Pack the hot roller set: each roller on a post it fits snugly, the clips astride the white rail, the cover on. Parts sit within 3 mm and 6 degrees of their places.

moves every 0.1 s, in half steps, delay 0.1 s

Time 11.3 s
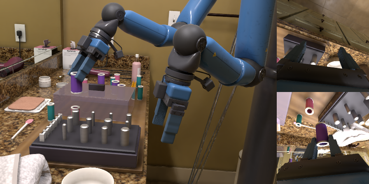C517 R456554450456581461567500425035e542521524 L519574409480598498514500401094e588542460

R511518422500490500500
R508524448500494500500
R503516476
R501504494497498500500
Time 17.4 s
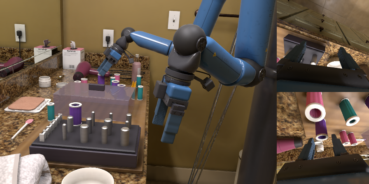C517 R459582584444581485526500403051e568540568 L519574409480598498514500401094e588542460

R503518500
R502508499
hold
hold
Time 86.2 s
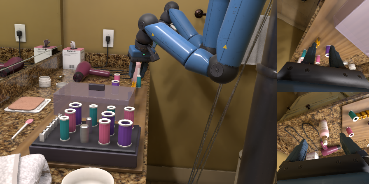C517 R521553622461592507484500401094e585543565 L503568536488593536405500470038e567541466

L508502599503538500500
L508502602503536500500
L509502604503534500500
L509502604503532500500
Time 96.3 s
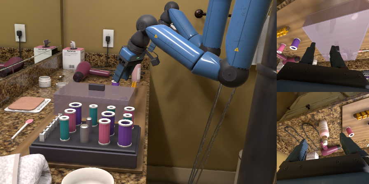C517 R521553622461592507484500401094e585543565 L486567513464589527439499420044e572542459

L489502610504524502500
L489502610504522502500
L488502608502522503500
L488504608502522503500
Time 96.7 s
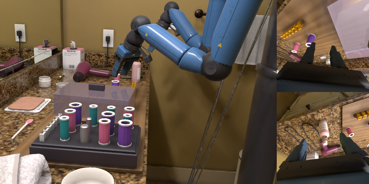C517 R521553622461592507484500401094e585543565 L484567537468588534427499432044e562540469

L489504607503522500500
L488502606503522500500
L487502607503520500500
L488504608503518500500
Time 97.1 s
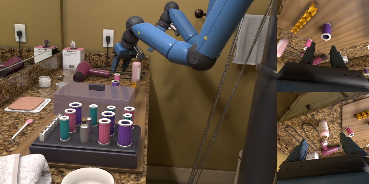C517 R521553622461592507484500401094e585543565 L482568561473588540417500444044e553534482

L488504608504518502500
L488504606504516502500
L488510598503514500500
L491520575501510502500
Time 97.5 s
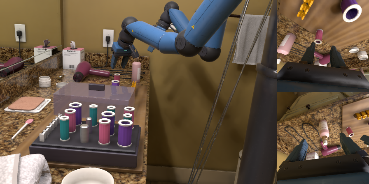C517 R521553622461592507484500401094e585543565 L480570584478587544411500455044e545523497

L493528546501508502500
L497520519
hold
hold
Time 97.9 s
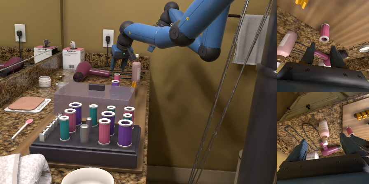C517 R521553622461592506484500401094e585543565 L479574590479587545409500458044e542519502

hold
L498518501
L498534501
L500538500
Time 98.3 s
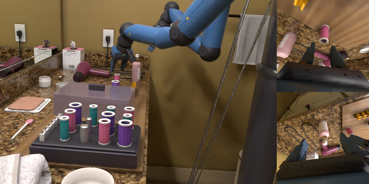C517 R521553622461592506484500401094e585543565 L479578590479587545409500458044e542519502

L499534498
L499528498
L500522500
L500512500
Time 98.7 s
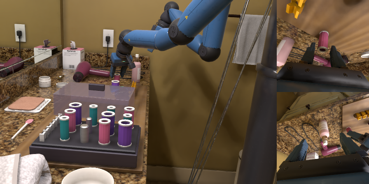C517 R521553622461592506484500401094e585543565 L479585590479586545409500458044e541517503

L502504499
hold
L502500499499500498478
hold
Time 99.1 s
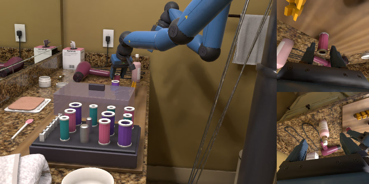C517 R521553622461592506484500401094e585543565 L479585590479587545409500458044e541517503

hold
hold
hold
hold
L500494500500500500492
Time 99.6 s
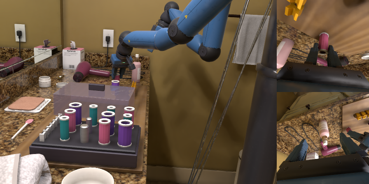C517 R521553622461592506484500401094e585543565 L479585590479587545409500458029e541517503

L499468498500496500500
L499440491500492500500
L498420472500490500500
L496412452500486500500
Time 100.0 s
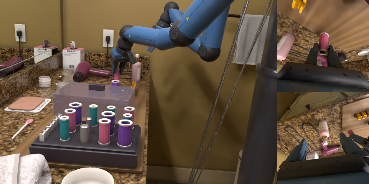C517 R521553622461592506484500401094e585543565 L478574587477587544412500453029e543521500

L495424430500482500500
L495442413500482500500
L494462400500480500500
L493476395500478500500
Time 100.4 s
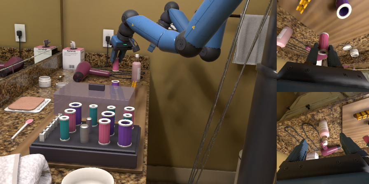C517 R521553622461592506484500401094e585543565 L477560569471586541419500442029e548529489

L493486392500478500500
L492492391500478500500
L492494391500476500500
L494494390497476500500
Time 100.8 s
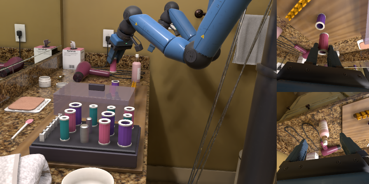C517 R521553622461592506484500401094e585543565 L476558546464586536430501429029e554536477

L494494390497476500500
L492494391500474500500
L491494389500474500500
L493494388500474500500
